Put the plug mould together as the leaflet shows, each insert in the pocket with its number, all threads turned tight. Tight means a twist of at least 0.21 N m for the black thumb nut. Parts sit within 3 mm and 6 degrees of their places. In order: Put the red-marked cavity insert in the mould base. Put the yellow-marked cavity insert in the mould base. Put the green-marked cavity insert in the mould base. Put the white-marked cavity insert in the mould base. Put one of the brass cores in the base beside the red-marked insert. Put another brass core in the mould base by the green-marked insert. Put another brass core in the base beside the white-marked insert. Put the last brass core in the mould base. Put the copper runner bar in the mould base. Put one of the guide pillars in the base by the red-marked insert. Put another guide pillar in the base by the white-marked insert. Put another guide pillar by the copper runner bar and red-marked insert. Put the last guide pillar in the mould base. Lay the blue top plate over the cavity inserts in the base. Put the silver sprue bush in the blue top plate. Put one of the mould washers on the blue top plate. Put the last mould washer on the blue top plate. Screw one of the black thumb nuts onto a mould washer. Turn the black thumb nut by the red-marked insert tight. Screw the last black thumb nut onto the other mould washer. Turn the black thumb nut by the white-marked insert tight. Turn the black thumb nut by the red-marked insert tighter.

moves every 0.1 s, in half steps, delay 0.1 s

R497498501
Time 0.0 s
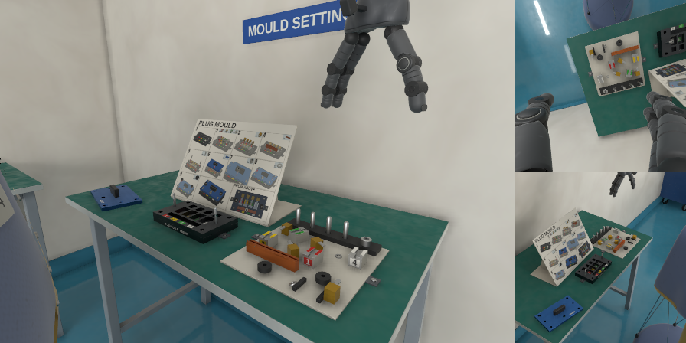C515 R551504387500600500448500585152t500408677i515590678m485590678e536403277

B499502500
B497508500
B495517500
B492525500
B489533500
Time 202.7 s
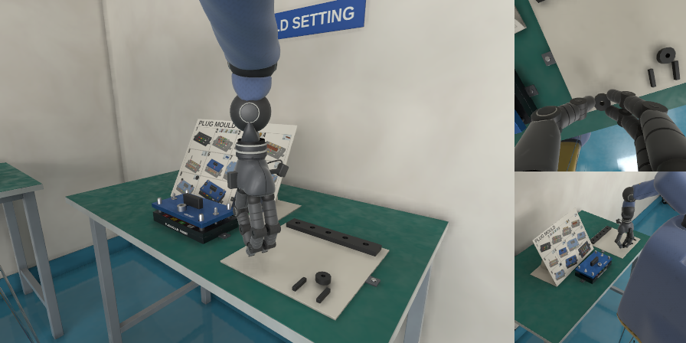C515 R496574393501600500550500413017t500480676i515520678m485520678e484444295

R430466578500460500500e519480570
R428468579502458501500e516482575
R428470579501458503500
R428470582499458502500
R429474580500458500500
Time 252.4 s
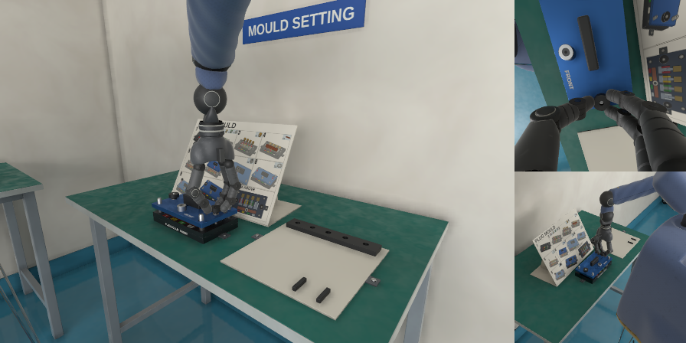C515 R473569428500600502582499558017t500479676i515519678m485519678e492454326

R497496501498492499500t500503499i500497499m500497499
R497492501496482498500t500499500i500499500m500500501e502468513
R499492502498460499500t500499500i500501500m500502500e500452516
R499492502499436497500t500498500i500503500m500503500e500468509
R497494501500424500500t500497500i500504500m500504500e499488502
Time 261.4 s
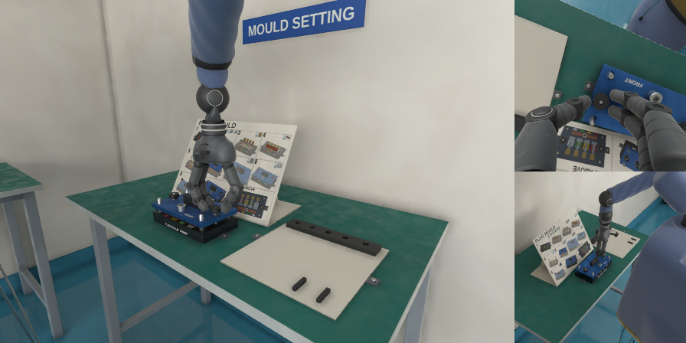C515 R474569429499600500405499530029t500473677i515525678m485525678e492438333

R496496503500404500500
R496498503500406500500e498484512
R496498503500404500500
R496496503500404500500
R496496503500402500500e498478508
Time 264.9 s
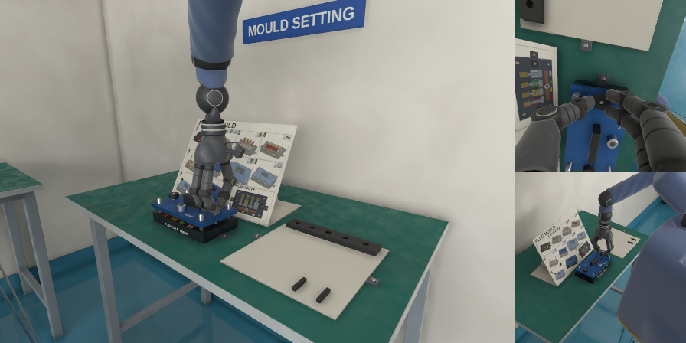C515 R474569429499600500437499423017t500479677i515518678m485519678e492434335

R496498500500598500500e502522488
R496498498500598500500
R496498498500596500500
R496498500500592500500e500506491
R496498500500592500500e499498497
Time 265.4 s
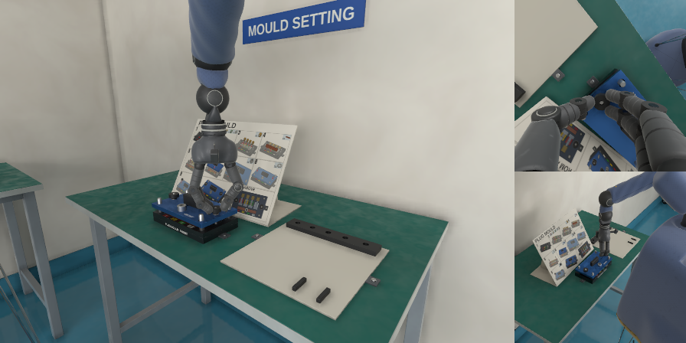C515 R474569429499600500400499510017t500479677i515518677m485519678e492439332

R496498500500592500500
R496498500500594500500e501520489
R496498500500596500500
R496498500500598500500e500520491
R496498500500598500500
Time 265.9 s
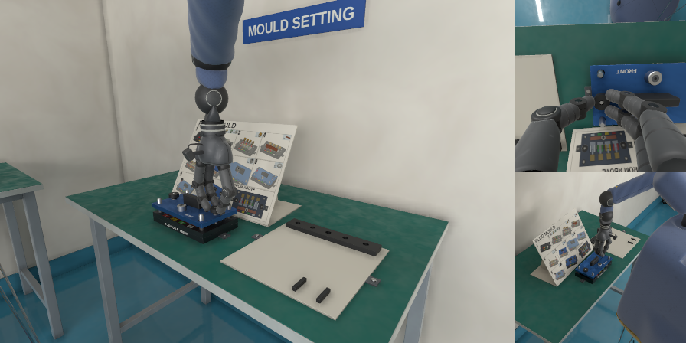C515 R474569428500600501437499578017t500479677i515518677m485519678e492442331

R495498502500596500500
R496498503500598500500e501516494
R496498503500596500500
R496498503500596500500
R497498501500598500500e500518491
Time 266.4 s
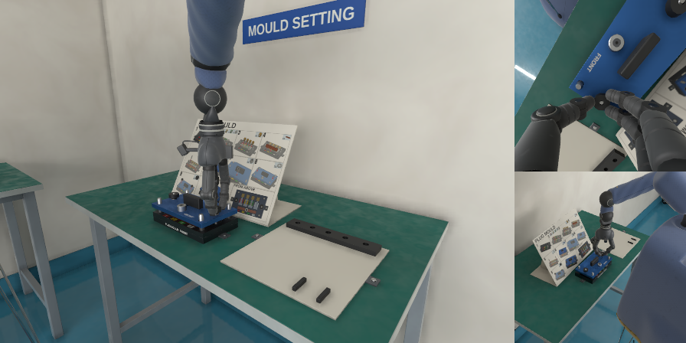C515 R473569428500600501531499595017t500480677i515518677m485519678e493447329

R497498501500596500500
R496498503500598500500
R497498501500572500500e499512497
R497498501500532500500
hold
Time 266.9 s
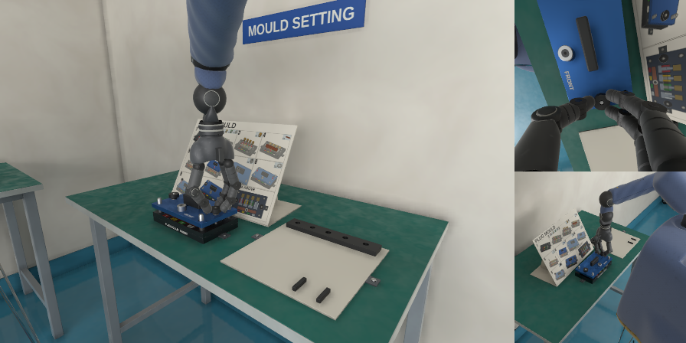C515 R473569429500600501584500554017t500480676i515518677m485519678e493450328

hold
R497498501500494500500t500507498i500495499m500495499e500492500
R497498501501484498500t500502500i500499500m500498500e499476506
R500498500499460497500t500499500i500501500m500501500e499468511
R500498500500436500500t500498500i500502500m500502500
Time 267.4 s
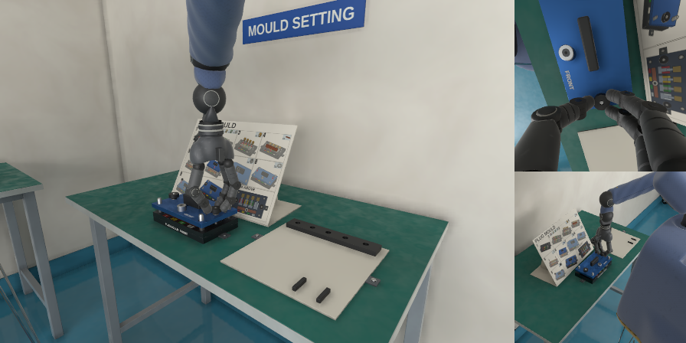C515 R473569428501600501576499565018t500478677i515519678m485520678e493445330

R500498500500422500500t500497500i500503500m500504500e498486504
R498498499500416500500t500496500i500504500m500505500
R497496501500408500500e499484506
R500496500500406500500m500502500
R500496500500408500500i500502500
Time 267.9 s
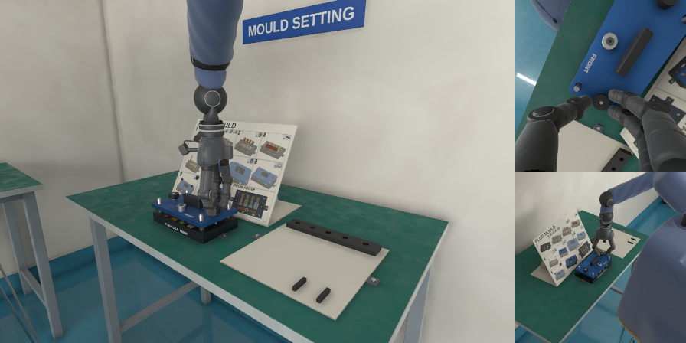C515 R474569428500600501515499599028t500474677i515523678m485525678e492441331

R497498501500408500500
R499498502500408500500
R499498502500406500500i500501500
R499496502500404500500
R499496502501404498500
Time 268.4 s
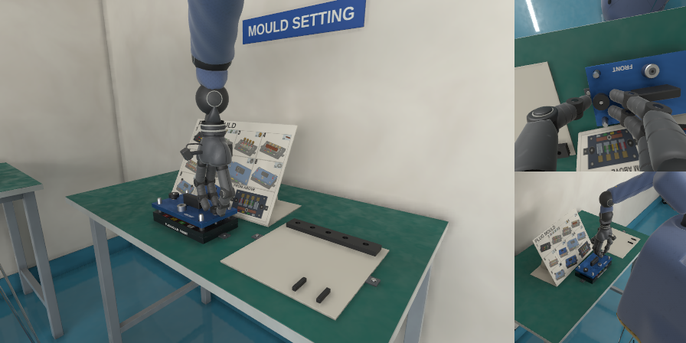C515 R474569428499600500433499575029t500473677i515525678m485525678e492439332

R499498502501404498500m500501500e498484508
R496498503500404500500
R496496503500402500500
R496496503500404500500e498484512
R497498501500404500500
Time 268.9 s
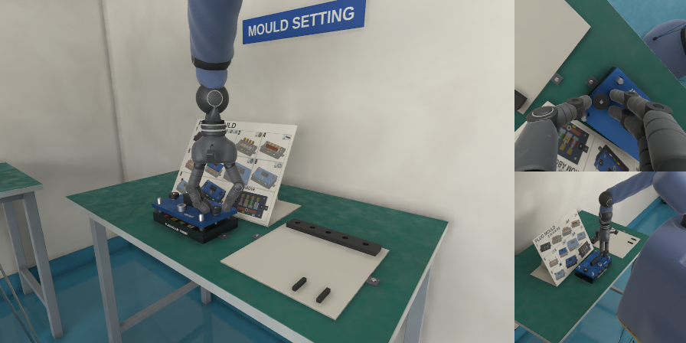C515 R474569429499600500401499485029t500473677i515525678m485526678e492433335

R496496503500404500500e497478514
R497496501500404500500
R496496503500404500500
R496498503501404498500e497480510
R496498503501404498500
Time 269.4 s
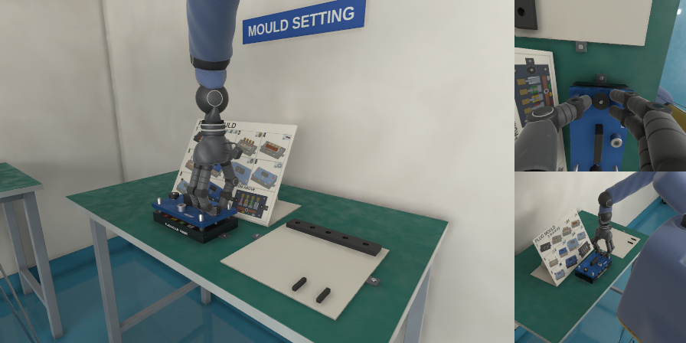C515 R474569429500600499450499413029t500473677i515525678m485526678e491427339

R496496503500402500500
R497496501500404500500e496482507
R497496501500404500500
R496498500500404500500
R496498500500402500500e495480513
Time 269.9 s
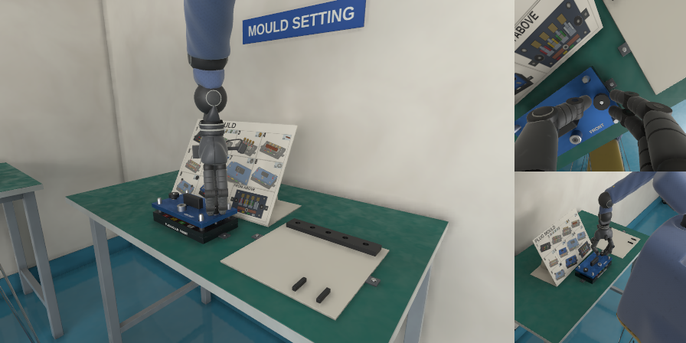C515 R473569429500600499529499404029t500473677i515525678m485526678e490423342

R496498500500402500500
R496496500500404500500
R496498498500404500500e494482511
R496496498500404500500
R496496500500412500500t500505499i500496500m500496500
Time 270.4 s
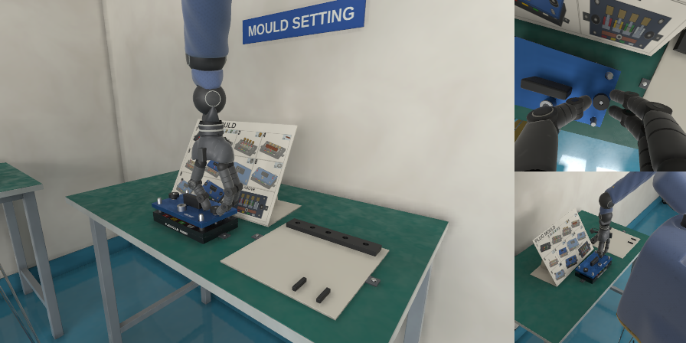C515 R473569429501600500596499473029t500473677i515525678m485526678e488415346

R498498499500448500500t500506499i500495500m500495500
Rt500506500m500495500e505514487
R497496501500502500500t500502500i500495500m500495500e509528480
R497496501500512500500t500499500i500495500m500495500e509528480
R497498501500542500500i500495500m500499500
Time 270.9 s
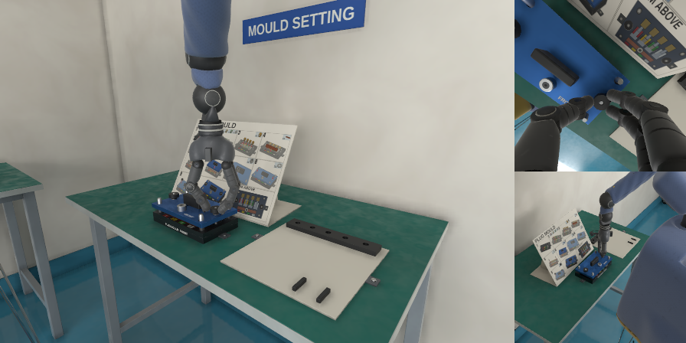C515 R473569429500600500600500494020t500477677i515520678m485521678e488416345

R497498501500576500500t500506498i500499499m500498499
R497498501500594500500t500510497i500498498m500496498
R497500501500596500500t500513496i500495497m500493497e506524489
R499498502498598499500
R499498502498598499500i500494498
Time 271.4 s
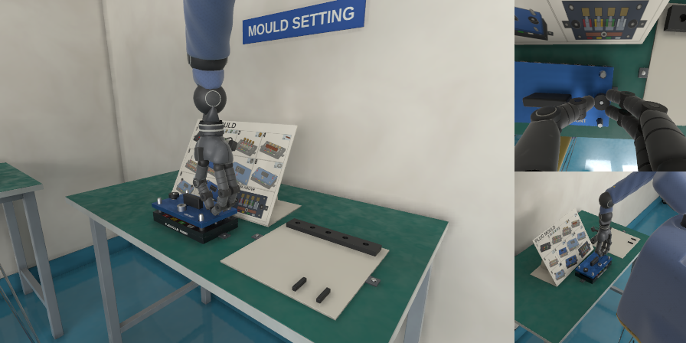C515 R473569429500600500569500428017t500479677i515519677m485520678e490423341

R498498499500598500500m500493498e505526487
R498498499500598500500t500510497i500493498
R498498499498596499500
R498498499498596499500e505524487
R498498499500598500500
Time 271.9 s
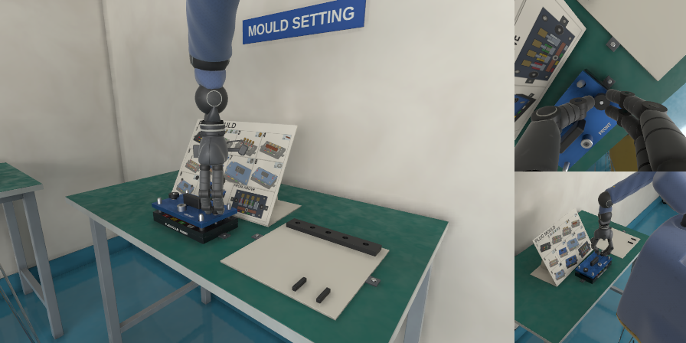C515 R474569429500600499477499403017t500479677i515519678m485520678e491430338

R496498498500596500500e503524486
R496498498498596499500
R496498498498598499500e503522490
R496498500500596500500
R496498498500598500500e502524488
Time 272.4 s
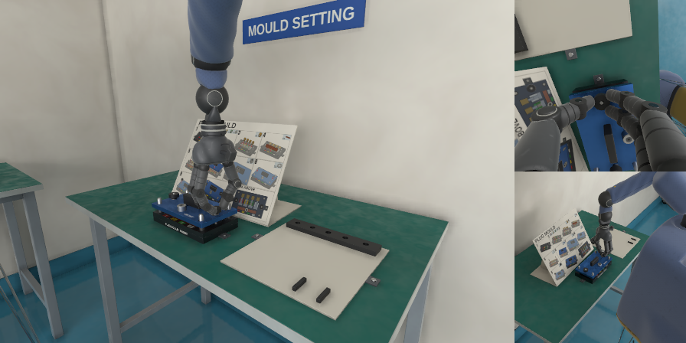C515 R474569429500600500413500450017t500479677i515519678m485519678e492434335

R496498498500596500500
R496498500500596500500e502524488
R496498500500598500500
R496498500500594500500e500510496
R496498500500590500500e499498497
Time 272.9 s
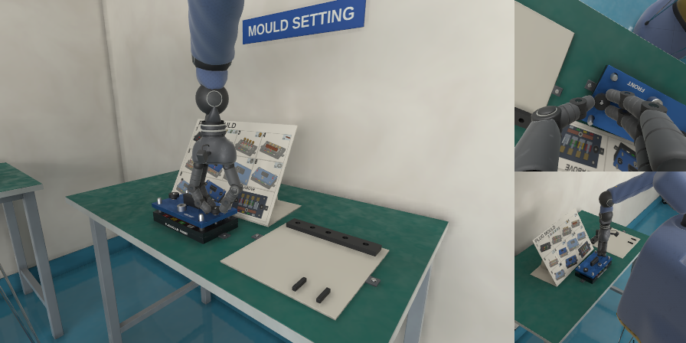C515 R474569428500600500407500538017t500479677i515519678m485519678e492440332

R496498500500590500500
R496498500500592500500e501518489
R496498500500596500500
R495498502500598500500e501520494
R495498502500596500500
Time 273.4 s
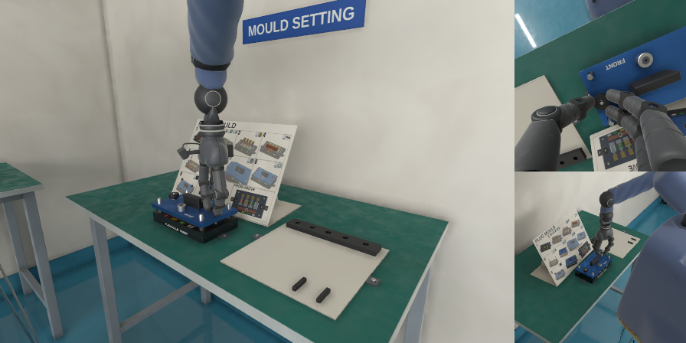C515 R474569428500600500469500595017t500479677i515519678m485520678e492442331

R496498503500596500500e501518489
R497498501500596500500
R497498501500596500500e500518491
R497498501500598500500
R497498501500596500500e500518491
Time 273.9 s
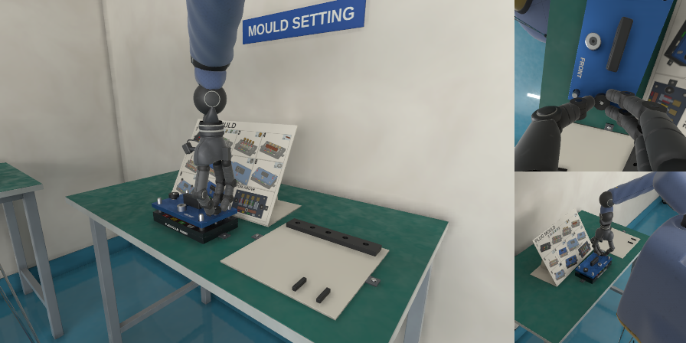C515 R473569428500600501555500583017t500479677i515519678m485520678e493446330

R497498501500572500500
R497498501501534498500
hold
hold
R498498499498498499500t500509496i500494498
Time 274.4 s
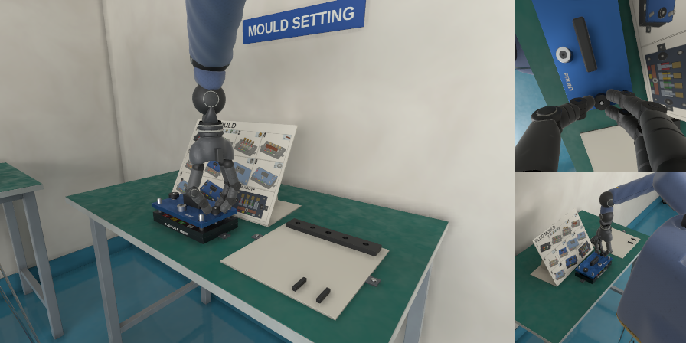C515 R473569429500600501585499553017t500479677i515519678m485520678e493449329

R498498499498494499500t500504498i500497499m500497499
R498498499500484500500t500499500i500499500m500501500
R498498499500454500500t500498500i500501500m500502500e499496497
R498498499500422500500t500497500i500503500m500503500
R498498499500408500500t500496500i500504500m500504500e499486502
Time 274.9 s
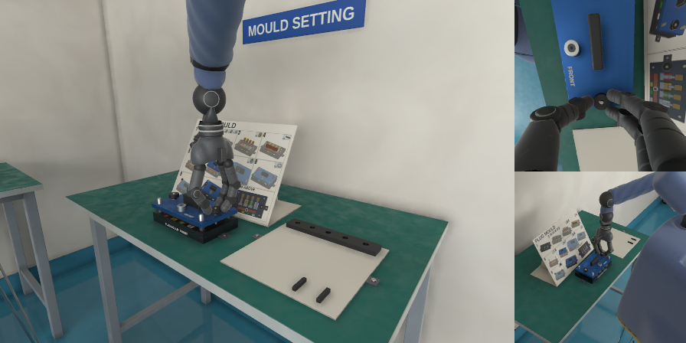C515 R473569428501600501569499572021t500477677i515521678m485521678e493448329

R499496502500406500500t500496500i500505500m500505500
R499496502500406500500i500504500m500504500
R498498499500402500500i500502500m500502500e499484502
R500496500500402500500
R499496502500402500500
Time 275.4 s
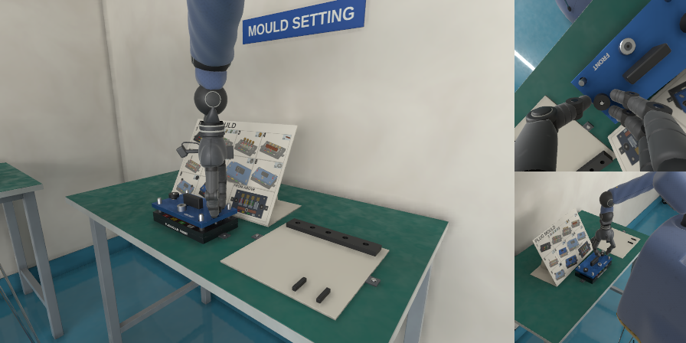C515 R474569428500600501486499599030t500473677i515526678m485526678e492444330

R499498502500404500500e499486506
R499498502500404500500t500503500i500497500m500497500
R496496503500436500500t500505500i500495500m500495500
R497496501500480500500t500505500i500495500m500495500
Rt500505500i500495500m500495500
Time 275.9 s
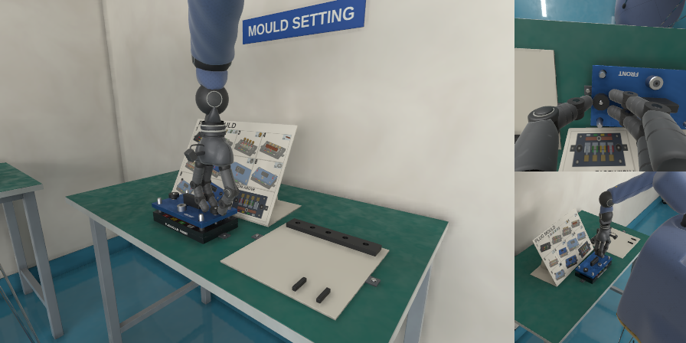C515 R474569428499600500423499564024t500476677i515523678m485523678e492440332

R497498501500506500500t500500499i500495500m500495500
R497498501501536498500t500499500i500495500m500499500
R496498500501574498500t500501500i500499500m500498500e500514491
R496498500500592500500t500506499i500498499m500496499
R497498501500596500500t500509497i500496498m500493497
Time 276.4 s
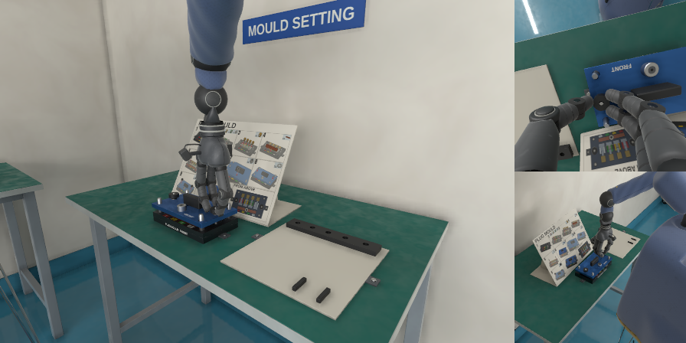C515 R474569428500600501452499588020t500477677i515518678m485521679e492441331

R497498501500594500500t500511496i500493497m500491497e500518496
R497498501500596500500
R497498501500596500500i500493497
R497496501500594500500e500516491
R497496501500594500500i500493498
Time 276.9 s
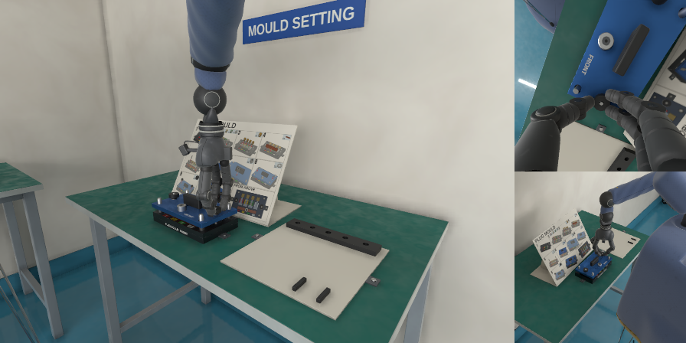C515 R473570428500600501537499593017t500479676i515517678m485520678e493446329

R497498501498594499500
R497498501498576499500e502510496
R498498499500542500500
hold
hold
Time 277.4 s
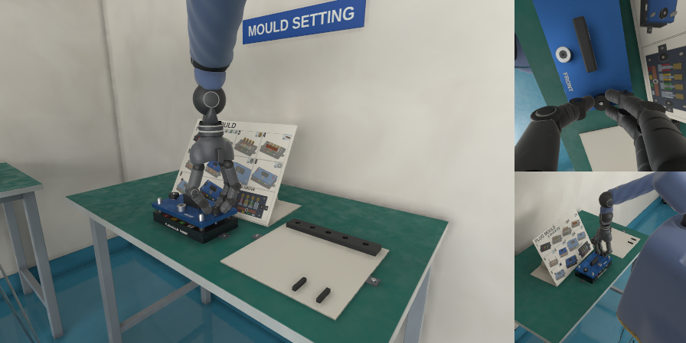C515 R473570429500600501584499554017t500479676i515517678m485520678e493448329

R498496499500494500500t500508497i500495498m500494498
R498496499498482499500t500503499i500498499m500498499
R499496497498450499500t500499500i500501500m500501500
R499496497500420500500t500498500i500502500m500502500e498492499
R499498497500408500500t500497500i500503500m500503500
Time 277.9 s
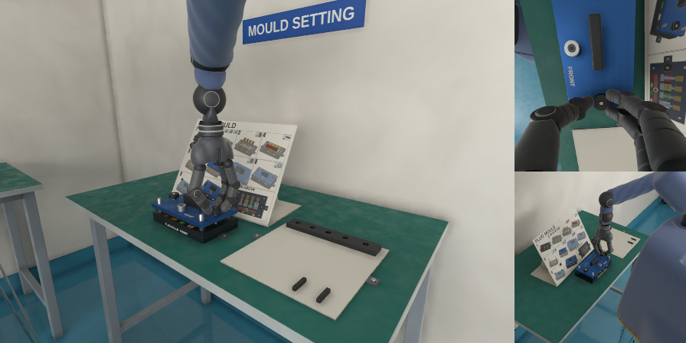C515 R473569428500600500562500578020t500477677i515520678m485521678e493447329

R498498499500404500500t500496500i500503500m500505500e499488502
R497496501500404500500t500496500i500505500m500505500
R499496502500404500500t500498500e500484500
R499498502500406500500m500501500
R499498502500406500500i500501500e499482506
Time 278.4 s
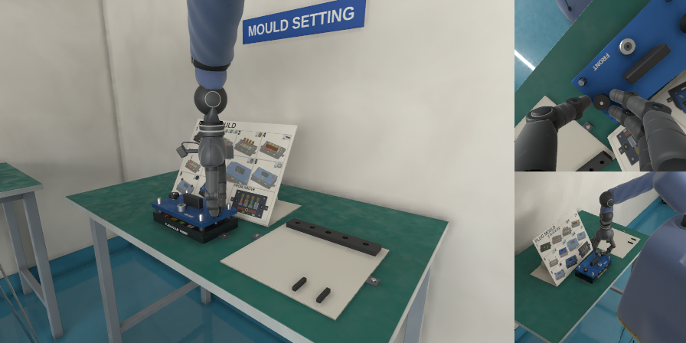C515 R474569428500600501487499599030t500473677i515526678m485526678e492444330

R499498502500406500500
R499496502500404500500
R497496501500402500500e499484506
R499496502500402500500
R499496502500402500500e499480506
